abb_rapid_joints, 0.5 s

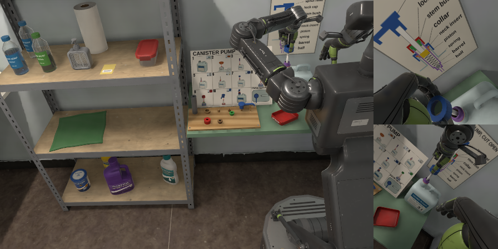R joints 126 15 -79 131 -84 98 -64, 281 1 1078, 0 0 -100, 100 0 0, 96, tips 15 -12 123, 21 106 124, 4 106 125, -13 107 122, -28 104 102. L joints 111 27 -100 92 75 -71 65, 566 66 1020, 0 0 -100, -100 8 0, 39, tips 15 -20 124, 24 -74 125, 7 -74 125, -10 -43 56, -22 -41 51. Torso joints 360. Base. Camera -793 560 1742, 76 3 -65, -4 -100 -9
T_ROB_R: MoveAbsJ [125.9,14.9,-79.2,130.9,-84.0,98.4,-63.5], vmax, fine, tool0;
T_ROB_R: g_MoveTo 96.0;
T_ROB_R: Set_thumb [15.0,-12.0,123.1];
T_ROB_R: Set_index [21.1,105.6,124.2];
T_ROB_R: Set_middle [4.0,106.3,125.3];
T_ROB_R: Set_ring [-12.5,106.7,121.6];
T_ROB_R: Set_little [-28.1,104.4,102.2];
T_ROB_L: MoveAbsJ [110.6,26.7,-100.3,92.4,75.2,-70.8,65.3], vmax, fine, tool0;
T_ROB_L: g_MoveTo 38.9;
T_ROB_L: Set_thumb [15.2,-20.4,124.0];
T_ROB_L: Set_index [23.8,-74.3,125.1];
T_ROB_L: Set_middle [6.5,-74.2,124.8];
T_ROB_L: Set_ring [-9.8,-42.7,55.7];
T_ROB_L: Set_little [-21.9,-41.4,50.6];
Set_torso [360.3];
Set_base [0.0,0.0,0.0];

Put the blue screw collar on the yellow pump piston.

T_ROB_R: MoveAbsJ [125.9,15.0,-79.2,130.9,-84.0,98.4,-63.6], vmax, fine, tool0;
T_ROB_R: Set_thumb [14.9,-12.0,123.1];
T_ROB_L: MoveAbsJ [109.7,26.2,-100.5,92.0,73.9,-70.0,66.0], vmax, fine, tool0;
T_ROB_L: g_MoveTo 23.9;
T_ROB_L: Set_thumb [16.2,-38.0,120.0];
T_ROB_L: Set_index [22.5,-64.2,123.3];
T_ROB_L: Set_middle [6.4,-64.9,122.1];
T_ROB_L: Set_ring [-9.9,-42.1,56.2];
T_ROB_L: Set_little [-21.5,-41.4,50.6];
